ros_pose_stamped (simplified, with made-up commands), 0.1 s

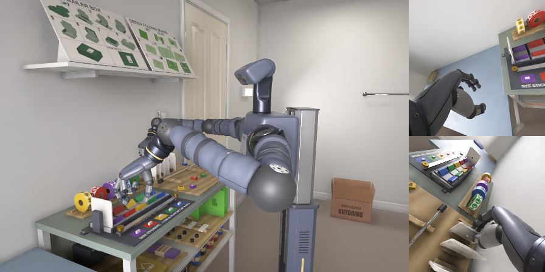R 576 -418 116, 0 0 -100, 48 88 0, 3, tips 15 35 125, 24 53 126, 6 54 125, -10 40 66, -21 39 59. L 478 330 193, 0 0 -100, -100 0 0, 38, tips 15 -20 124, 24 -73 125, 6 -73 125, -10 -40 66, -22 -39 59. Base. Camera 300 1069 492, -2 -99 -16, -100 2 0
right_pose: {position: {x: 0.5764, y: -0.4180, z: 0.1164}, orientation: {x: 0.246, y: 0.969, z: 0.000, w: 0.001}}
right_gripper: {position: 0.0034}
right_thumb: {thumb_x: 0.0149, thumb_y: 0.0352, thumb_z: 0.1246}
right_index: {index_x: 0.0239, index_y: 0.0529, index_z: 0.1257}
right_middle: {middle_x: 0.0064, middle_y: 0.0543, middle_z: 0.1253}
right_ring: {ring_x: -0.0096, ring_y: 0.0397, ring_z: 0.0662}
right_little: {little_x: -0.0210, little_y: 0.0394, little_z: 0.0594}
left_pose: {position: {x: 0.4777, y: 0.3297, z: 0.1929}, orientation: {x: -0.707, y: 0.707, z: 0.000, w: 0.003}}
left_gripper: {position: 0.0382}
left_thumb: {thumb_x: 0.0152, thumb_y: -0.0199, thumb_z: 0.1242}
left_index: {index_x: 0.0237, index_y: -0.0730, index_z: 0.1253}
left_middle: {middle_x: 0.0063, middle_y: -0.0733, middle_z: 0.1253}
left_ring: {ring_x: -0.0100, ring_y: -0.0402, ring_z: 0.0661}
left_little: {little_x: -0.0218, little_y: -0.0388, little_z: 0.0593}
base: {forward: 0.0000, left: 0.0000, turn_left: 0.000}

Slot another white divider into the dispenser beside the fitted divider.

right_pose: {position: {x: 0.5760, y: -0.4161, z: 0.1362}, orientation: {x: 0.246, y: 0.969, z: 0.000, w: 0.001}}
right_gripper: {position: 0.0000}
right_thumb: {thumb_x: 0.0159, thumb_y: 0.0472, thumb_z: 0.1216}
right_index: {index_x: 0.0229, index_y: 0.0519, index_z: 0.1237}
right_middle: {middle_x: 0.0064, middle_y: 0.0483, middle_z: 0.1233}
right_ring: {ring_x: -0.0096, ring_y: 0.0397, ring_z: 0.0632}
right_little: {little_x: -0.0210, little_y: 0.0394, little_z: 0.0574}
left_pose: {position: {x: 0.4777, y: 0.3298, z: 0.1929}, orientation: {x: -0.707, y: 0.707, z: 0.000, w: 0.003}}
left_gripper: {position: 0.0385}
left_thumb: {thumb_x: 0.0149, thumb_y: -0.0194, thumb_z: 0.1242}
left_index: {index_x: 0.0241, index_y: -0.0734, index_z: 0.1258}
left_middle: {middle_x: 0.0062, middle_y: -0.0729, middle_z: 0.1254}
left_ring: {ring_x: -0.0100, ring_y: -0.0402, ring_z: 0.0662}
left_little: {little_x: -0.0211, little_y: -0.0393, little_z: 0.0585}
base: {forward: 0.0000, left: 0.0000, turn_left: -0.001}
